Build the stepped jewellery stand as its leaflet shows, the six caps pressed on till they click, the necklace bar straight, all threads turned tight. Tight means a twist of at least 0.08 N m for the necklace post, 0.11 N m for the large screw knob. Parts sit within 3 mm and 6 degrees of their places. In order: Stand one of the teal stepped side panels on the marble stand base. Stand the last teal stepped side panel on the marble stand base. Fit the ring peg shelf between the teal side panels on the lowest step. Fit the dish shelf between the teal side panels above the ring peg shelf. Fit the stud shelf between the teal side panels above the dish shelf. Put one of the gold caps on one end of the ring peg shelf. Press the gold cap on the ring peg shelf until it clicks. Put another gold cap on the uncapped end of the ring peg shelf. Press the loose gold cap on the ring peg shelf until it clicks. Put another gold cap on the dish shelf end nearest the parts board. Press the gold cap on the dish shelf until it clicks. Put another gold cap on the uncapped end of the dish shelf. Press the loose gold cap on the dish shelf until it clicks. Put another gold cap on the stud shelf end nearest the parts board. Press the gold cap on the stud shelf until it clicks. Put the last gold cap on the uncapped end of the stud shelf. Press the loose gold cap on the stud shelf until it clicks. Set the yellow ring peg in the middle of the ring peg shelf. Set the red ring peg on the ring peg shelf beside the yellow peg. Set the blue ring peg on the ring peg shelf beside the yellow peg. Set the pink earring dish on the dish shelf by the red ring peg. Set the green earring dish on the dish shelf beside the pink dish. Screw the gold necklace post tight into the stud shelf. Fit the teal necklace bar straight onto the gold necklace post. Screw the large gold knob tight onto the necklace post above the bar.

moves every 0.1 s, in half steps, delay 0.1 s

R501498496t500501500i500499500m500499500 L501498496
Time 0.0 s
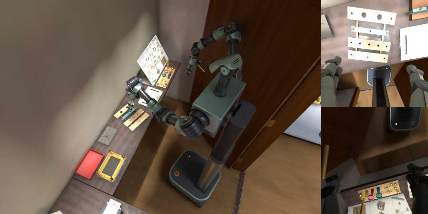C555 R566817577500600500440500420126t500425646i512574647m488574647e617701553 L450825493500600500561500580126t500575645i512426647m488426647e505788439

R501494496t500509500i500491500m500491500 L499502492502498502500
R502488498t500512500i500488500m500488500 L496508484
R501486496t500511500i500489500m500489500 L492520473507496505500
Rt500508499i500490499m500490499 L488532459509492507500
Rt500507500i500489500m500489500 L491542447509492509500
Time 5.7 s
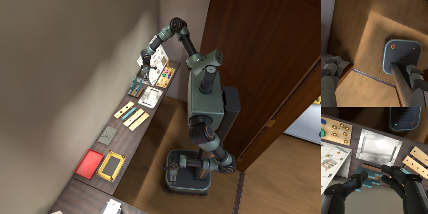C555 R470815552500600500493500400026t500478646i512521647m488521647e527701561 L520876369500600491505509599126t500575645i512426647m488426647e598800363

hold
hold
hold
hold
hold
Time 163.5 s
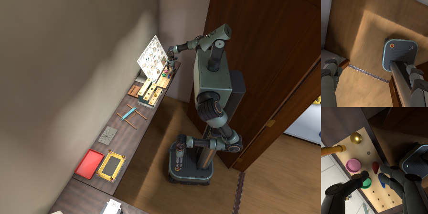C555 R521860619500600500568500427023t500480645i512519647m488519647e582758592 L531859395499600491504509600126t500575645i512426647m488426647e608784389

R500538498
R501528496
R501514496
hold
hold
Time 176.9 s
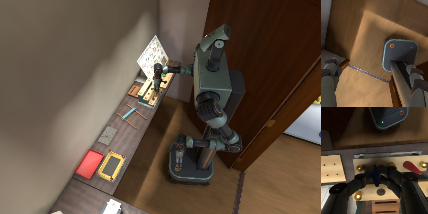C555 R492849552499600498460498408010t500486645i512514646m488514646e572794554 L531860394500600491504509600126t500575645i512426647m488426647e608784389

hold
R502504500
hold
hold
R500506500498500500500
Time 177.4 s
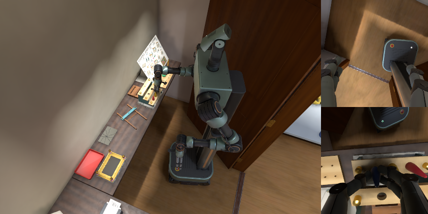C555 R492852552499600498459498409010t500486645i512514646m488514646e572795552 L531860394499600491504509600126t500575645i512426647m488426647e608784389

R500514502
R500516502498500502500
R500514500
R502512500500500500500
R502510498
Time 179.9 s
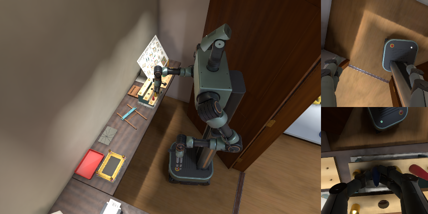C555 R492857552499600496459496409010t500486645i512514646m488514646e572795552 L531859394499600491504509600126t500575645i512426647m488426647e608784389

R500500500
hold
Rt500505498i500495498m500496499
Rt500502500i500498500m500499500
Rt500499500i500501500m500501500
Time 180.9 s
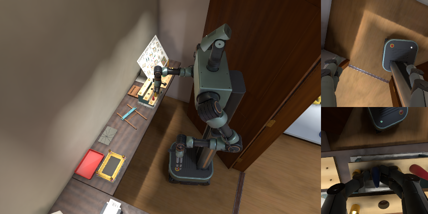C555 R492857552499600496459496409017t500483645i512517646m488517646e571795552 L531860394499600491504509600126t500575645i512426647m488426647e608784389

R502496498t500498500i500502500m500501500
R502484498
R502468500m500501500
R502448500t500499500
R500434500
R501422504500502498500
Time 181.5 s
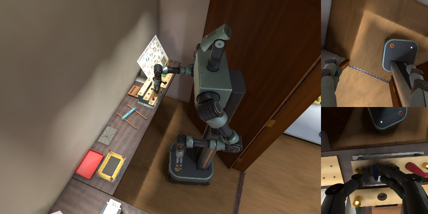C555 R492851552499600496459496409022t500480645i512519647m488519646e572794554 L531860394499600491504509600126t500575645i512426647m488426647e608784389

R504420512500504498500
R507434525500508500500
R512452543500512500500
R518480562500520498500
R523504580500526498500
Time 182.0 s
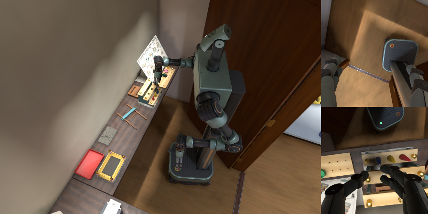C555 R493833557499600497454497411022t500479645i512519647m488519646e572786569 L531860394500600491504509600126t500575645i512426647m488426647e608784389

R526522591502528500500
R527532597502530500500
R528538601502532500500
R526538601502530500500
R526538599502530500500
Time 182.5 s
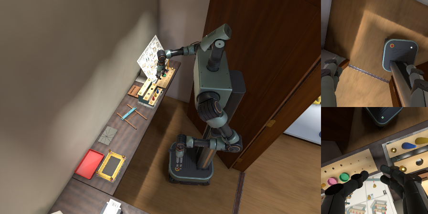C555 R500840582500600498433498426022t500479645i512519647m488519646e578766588 L531859395499600491504509600126t500575645i512426647m488426647e608784389

R527536597502530500500
R528538599502532500500
R528536599502530500500
R527538597502530500500
R525538594504530499500
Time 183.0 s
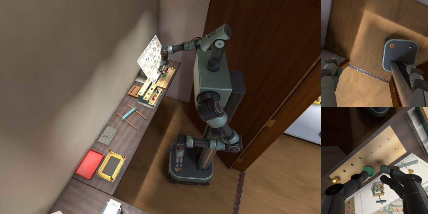C555 R507850609500600498414499448022t500479645i512519647m488519646e578760592 L531859395499600491504509600126t500575645i512426647m488426647e608784389

R521536584504526499500
R519534568502522500500
R514528543502514500500
R507524521502508500500
R503520506
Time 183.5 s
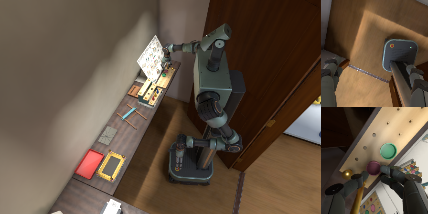C555 R512859629500600499405500468022t500479645i512519647m488519646e571767588 L531859395499600491504509599126t500575645i512426647m488426647e608784389

R500518500
R500510498
hold
R502498498
hold
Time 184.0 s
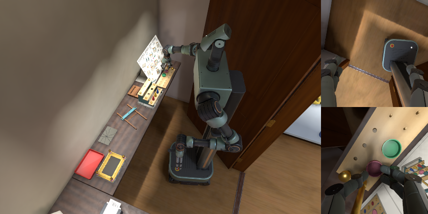C555 R513864631500600500405500469022t500479645i512519647m488519646e567770586 L531859395499600491504509599126t500575645i512426647m488426647e608784389

hold
hold
R501496496
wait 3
R500498498t500491500i500509500m500509500
Rt500488500i500512500m500512500
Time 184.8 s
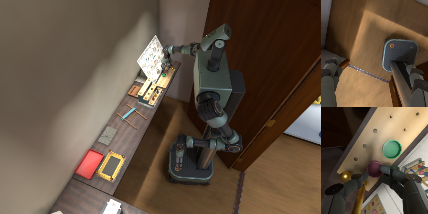C555 R513864630500600500405500469022t500479645i512519647m488519646e568770586 L531859395499600491504509599126t500575645i512426647m488426647e608784389

hold
hold
hold
hold
R502504498502500502500
R502514498
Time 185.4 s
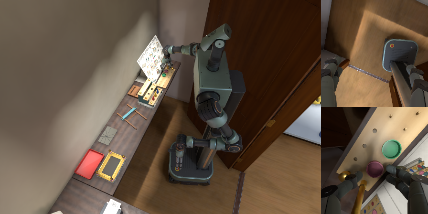C555 R513864630500600500405500469046t500468645i512531647m488531646e568770586 L531859395499600491504509599126t500575645i512426647m488426647e608784389

R502520498
R500518498
R500514500
R500512498
R502508498
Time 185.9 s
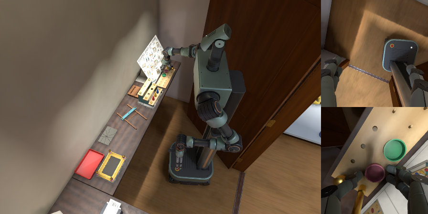C555 R513869630500600500405500469046t500468645i512531647m488531646e565773583 L531859395499600491504509599126t500575645i512426647m488426647e608784389

R502502498
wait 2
Rt500505500i500495500m500496500
hold
Ri500495500m500496500
Rt500505500i500495500m500496500
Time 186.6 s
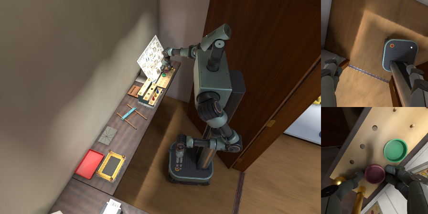C555 R513870630500600501405500469040t500471645i512528647m488529646e564773583 L531859395499600491504509599126t500575645i512426647m488426647e608784389

Rt500501500m500496500
Rt500504499i500497499m500498500
Rt500509497i500494498m500495499
Rt500514496i500491497m500492498
R500492500
R500480500i500490498m500490498
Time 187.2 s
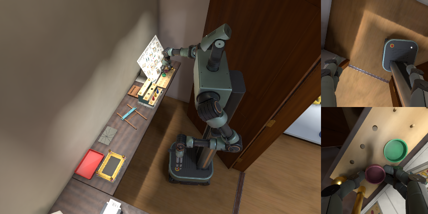C555 R513870630500600501405500469035t500474645i512525646m488526646e564773583 L531859395499600491504509599126t500575645i512426647m488426647e608784389

R501466496
R500458488500498500500
R500456468500492500500m500490497
R498454442500486500500
R497458418498482500500
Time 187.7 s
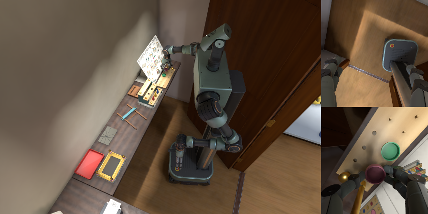C555 R512862628500600501406500467034t500474645i512525647m488526647e571768587 L531859395500600491504509599126t500575645i512426647m488426647e608784389

R497464402498480500500
R496470396498478500500
R493472392498476500500
R494474396498476500500
R492474394500476500500
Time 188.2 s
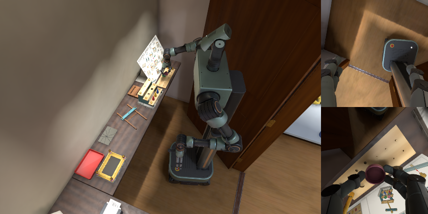C555 R511854603499600501413500450034t500474645i512525647m488525646e582760591 L531859395499600491504509599126t500575645i512426647m488426647e608784389

R486474397500476500500
R476472398498476500500
R465472402498474498500
R451474408500474500500
R440474415500476500500
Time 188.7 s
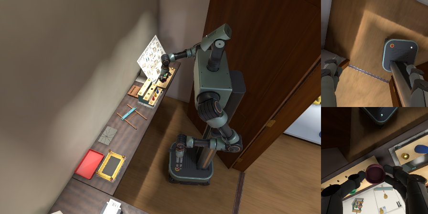C555 R507848579499600500425500433034t500474645i512525647m488525646e583770584 L531859395499600491504509599126t500575645i512426647m488426647e608784389

R433474420500476500500
R427474421500476500500
R429474425500478500500
R429476425500478500500
R432480427500478500500
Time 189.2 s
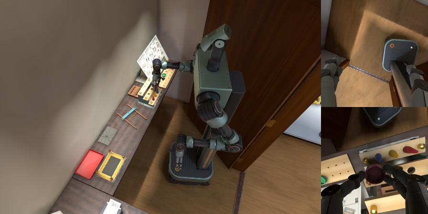C555 R488840555499600500444499417034t500474645i512525647m488525646e567793558 L531859394499600491504509599126t500575645i512426647m488426647e608784389

R441490435500480500500
R451502448500482500500
R467512464500488500500
R483516482
R497518494
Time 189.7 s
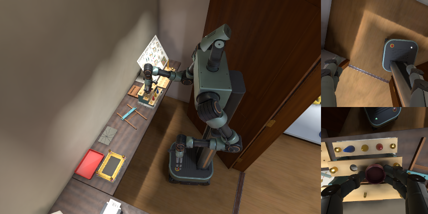C555 R473839540500600499459499409034t500474645i512525647m488525646e550798536 L531860394500600491504509600126t500575645i512426647m488426647e608784389

R502520500
R504516501
hold
hold
hold
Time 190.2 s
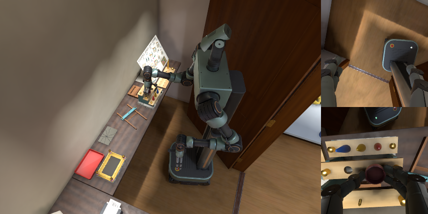C555 R472844539500600499459499409034t500474645i512525647m488525646e551798535 L531860394500600491504509600126t500575645i512426647m488426647e608784389

hold
hold
R502500502
R502500502500498500500
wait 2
R502504500500502502500
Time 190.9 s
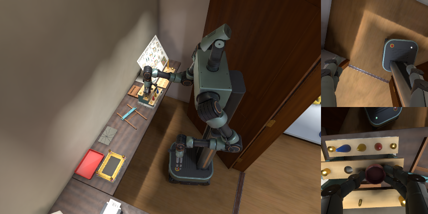C555 R472844539500600499460499408034t500474645i512525647m488525646e551798535 L531860394500600491504509600126t500575645i512426647m488426647e608784389

R502512498
R504514497
R504512499
R502510500
R502508500
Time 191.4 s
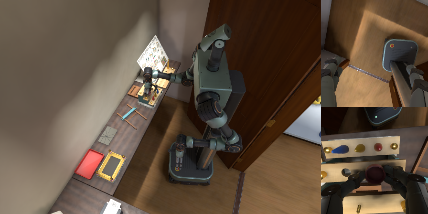C555 R472847539499600499459499409034t500474645i512525647m488525646e552798534 L531860394500600491504509600126t500575645i512426647m488426647e608784389

hold
hold
hold
Rt500506499i500495499m500495499
Rt500499500i500499500m500499500
Rt500499500i500502500m500502500
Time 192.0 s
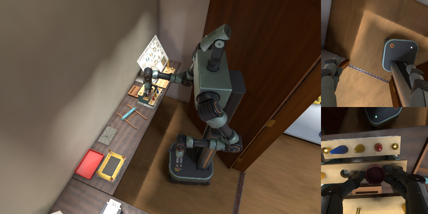C555 R472848539499600499459499409034t500474645i512525647m488526646e552798534 L531860394500600491504509600126t500575645i512426647m488426647e608784389

Rt500498500i500503500m500503500
Rt500497500i500504500m500504500
Rt500497500i500504500m500504500
Rt500497500
Ri500502500
hold
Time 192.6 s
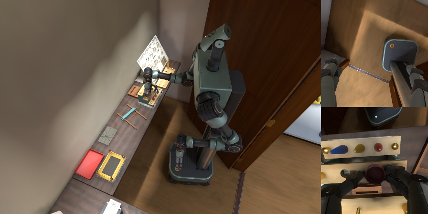C555 R472848539499600499459499409045t500469645i512531647m488531646e552798534 L531860394500600491504509600126t500575645i512426647m488426647e608784389

Rt500499500
R502492500
R502478502
R507464507
R518458514
R536466529
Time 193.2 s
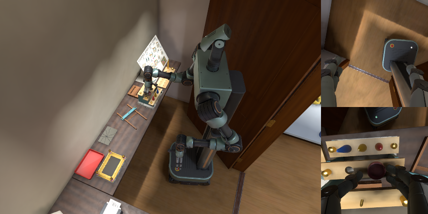C555 R473844540499600500459499409046t500468645i512531647m488531646e552798536 L531860394500600491504509600126t500575645i512426647m488426647e608784389

R555480549
R569496563498498500500
R576510568
R581518574500498498500
R579522576
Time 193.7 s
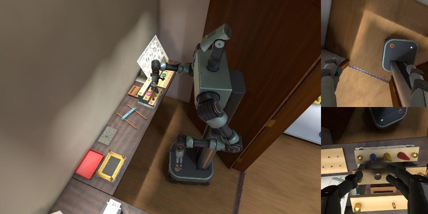C555 R487840553499600499460499408046t500468645i512531647m488531646e566794555 L531860394500600491504509600126t500575645i512426647m488426647e608784389

R569522579
R560522587
R545522593500498500500
R530522601
R516520603
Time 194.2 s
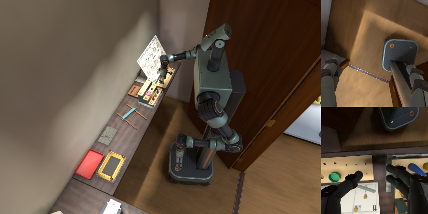C555 R505847578500600499461499408046t500468645i512531647m488531646e582772583 L531859395499600491504509600126t500575645i512426647m488426647e608784389

R507520608502500500500
R502522607502498500500
R500522605
R501526595
R499536583
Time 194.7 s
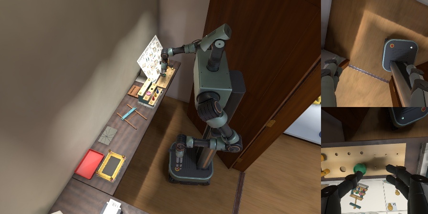C555 R507854607500600499462499408046t500468645i512531647m488531646e579764589 L531859395499600491504509600126t500575645i512426647m488426647e608784389

R499536555
R502530526
R501524508
R500520500
R502516498
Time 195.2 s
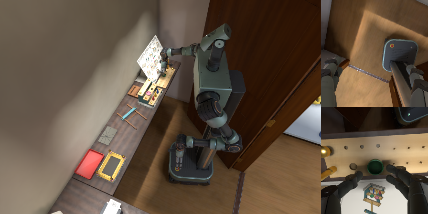C555 R507862617500600499462499408046t500468645i512531647m488531646e572771585 L531859395499600491504509599126t500575645i512426647m488426647e608784389

R502506498502500500500
hold
hold
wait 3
R499498496
hold
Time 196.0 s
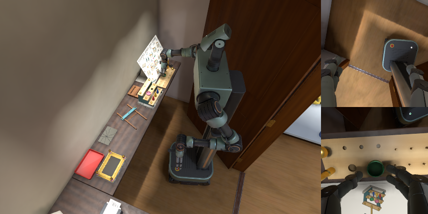C555 R507864617500600500462500407046t500468645i512531647m488531646e571772583 L531859395499600491504509600126t500575645i512426647m488426647e608784389

hold
hold
R502508498
R502520498
R502522498
R502514498
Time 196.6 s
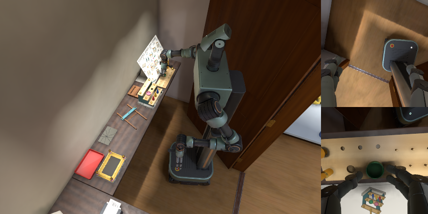C555 R507866617500600500462500408046t500468645i512531647m488531646e570774582 L531859395499600491504509600126t500575645i512426647m488426647e608784389

R502512498
R502510498
R502506498
hold
R500498498
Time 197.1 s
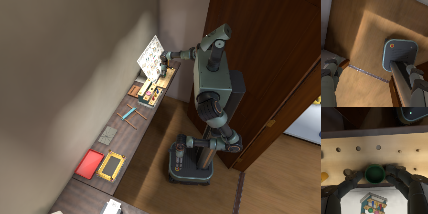C555 R507870617500600500462500407046t500468645i512531647m488531646e568776580 L531859395499600491504509599126t500575645i512426647m488426647e608784389

hold
Rt500504500i500495500m500496500
Rt500505500m500495500
Ri500494500
Rt500505500i500495500m500495500
Rt500502500i500498500m500499500
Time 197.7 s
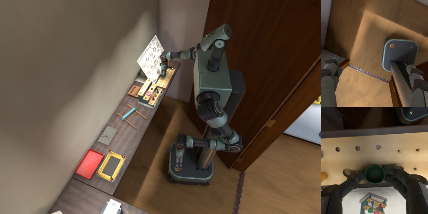C555 R507870617500600500462500407037t500472645i512526647m488527647e568776580 L531859395499600491504509599126t500575645i512426647m488426647e608784389

Rt500507498i500495498m500495499
Rt500512496i500491497m500492498
Rt500513496i500490497m500491498
R502496498t500513496i500489497m500490497
R502486498
R500472498
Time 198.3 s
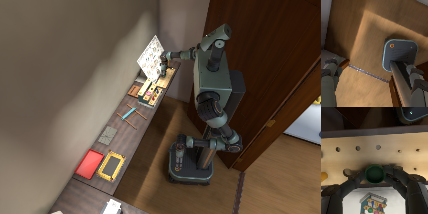C555 R507870617500600500462500407034t500474645i512525646m488526646e568776580 L531859395499600491504509599126t500575645i512426647m488426647e608784389

R497458490500498500500
R495450476
R489448449500494500500
R482446424498492500500
R477452408498492500500
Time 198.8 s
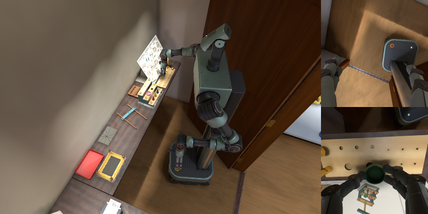C555 R505860611500600501464500407034t500474645i512525646m488525646e574771585 L531859395499600491504509599126t500575645i512426647m488426647e608784389

R474456399498490500500
R474460397500490500500
R474460399500490500500
R472460397498490500500
R472460397498490498500
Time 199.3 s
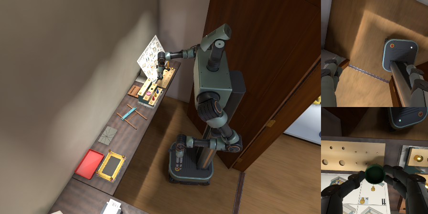C555 R498849586500600500473500404034t500474645i512525646m488525646e576774582 L531859395499600491504509599126t500575645i512426647m488426647e608784389

R468460397500490498500
R461460402500490500500
R453464420498492500500
R447472437498492500500
R448490457500494500500
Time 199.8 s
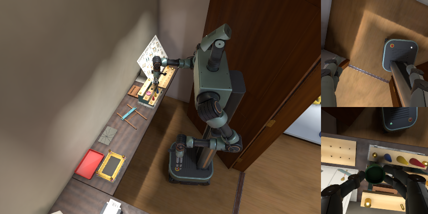C555 R488838561500600499481499402034t500474645i512525646m488525646e567789565 L531859394499600491504509599126t500575645i512426647m488426647e608784389

R458506473500496500500
R476518487
R491524495
R500524498
R502520500
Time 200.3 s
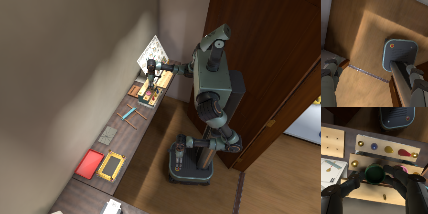C555 R479840554500600499484499401034t500474645i512525646m488525646e557794552 L531860394500600491504509600126t500575645i512426647m488426647e608784389

R502512500
hold
R502498500
hold
hold
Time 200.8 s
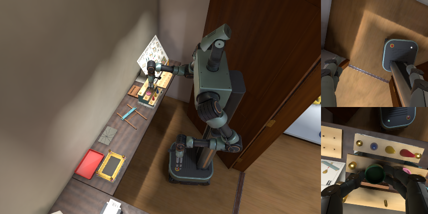C555 R479844554500600499484499401034t500474645i512525646m488525646e558795551 L531860394500600491504509600126t500575645i512426647m488426647e608784389

hold
hold
R502498502
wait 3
R502508498500498500500
R501516496
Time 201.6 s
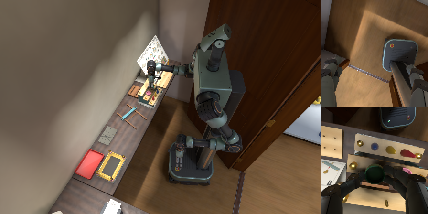C555 R479844554500600499484499401034t500474645i512525646m488525646e558795552 L531860394500600491504509600126t500575645i512426647m488426647e608784389

R502516498
R502510500
R502508500
R502508500
hold
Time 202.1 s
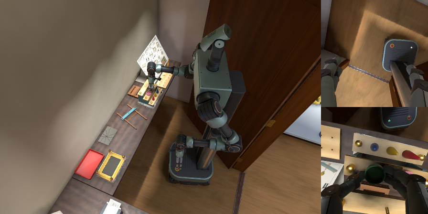C555 R479847554500600499485499401034t500474645i512525646m488525646e558795550 L531860394500600491504509600126t500575645i512426647m488426647e608784389

R502500498
hold
hold
Rt500509497i500492498m500493498
Rt500503499i500497499m500498499
Rt500499500i500501500m500501500
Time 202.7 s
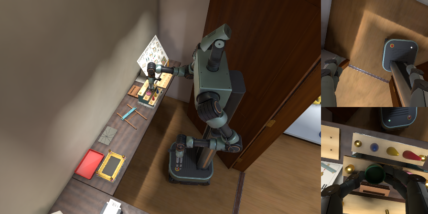C555 R479848554500600499485499401035t500473645i512525646m488525646e558795550 L531860394500600491504509600126t500575645i512426647m488426647e608784389

Rt500498500i500502500m500502500
Rt500497500i500503500m500503500
Rt500497500i500504500m500504500
hold
Rt500498500i500503500
hold
R502486500
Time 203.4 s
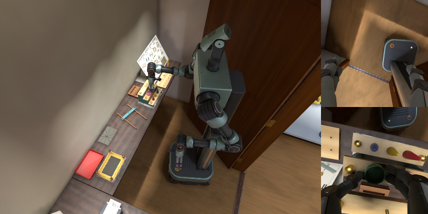C555 R479848554500600499485499401044t500469645i512530646m488530646e558795550 L531860394500600491504509600126t500575645i512426647m488426647e608784389

R504472501m500501500
R513462508500498500500
R525460519500496500500
R543468535500492500500
R559482551500488500500
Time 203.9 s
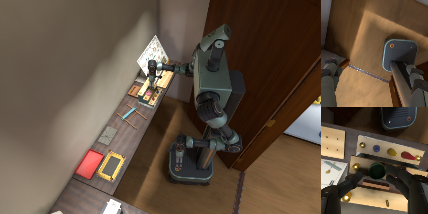C555 R481841556500600499487499401046t500468645i512531646m488531646e560794555 L531860394500600491504509600126t500575645i512426647m488426647e608784389

R562488568498486498500
R556490585498484498500
R545490595498484498500
R537492598497484496500
R532492599497484496500
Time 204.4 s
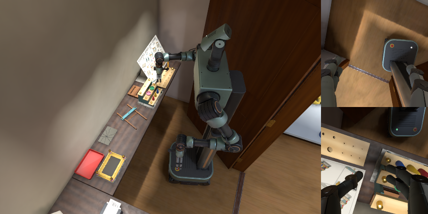C555 R496838575501600499500499400046t500468645i512531646m488531646e574774582 L531859395499600491504509600126t500575645i512426647m488426647e608784389

R530490599498482498500
R530490599498482498500
R532490601498482498500
R532490601498484498500
R530490599500484498500
